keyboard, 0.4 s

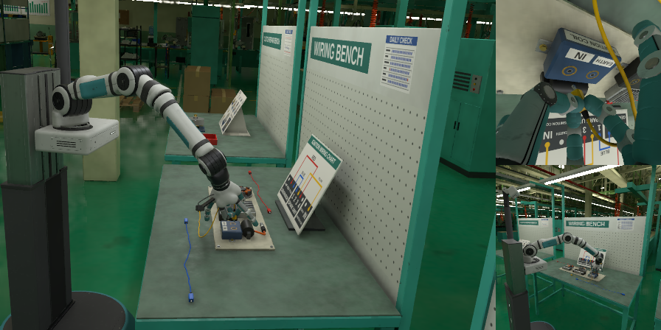R -11 616 1559, 29 84 46, 27 -53 80, 3, tips 0 -3 137, 90 -29 145, 12 6 143, -11 6 143, -90 -29 145. Base. Camera 1531, 2 27 96, 100 -6 0

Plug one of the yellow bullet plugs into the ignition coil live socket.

> f19 x3 thumb 0 -1 1 middle -1 0 0
